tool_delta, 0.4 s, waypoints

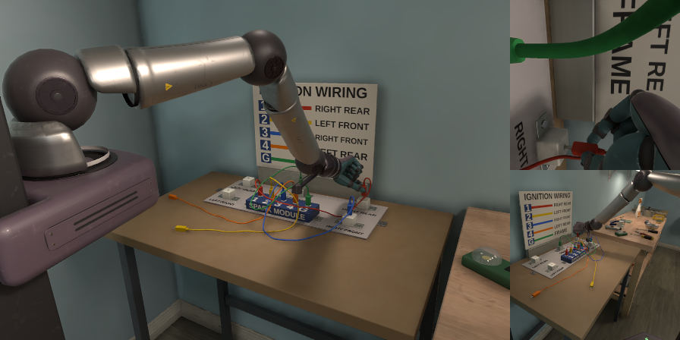R 289 431 1032, 77 64 -2, 13 -13 98, 0, tips 15 40 124, 16 62 126, 6 45 62, -10 43 56, -22 42 51. Base. Camera 503, -2 33 94, 100 5 0

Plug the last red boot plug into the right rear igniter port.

R509497507500500500501t503514495i502485495m500500500r500499500l501498501 B500500500
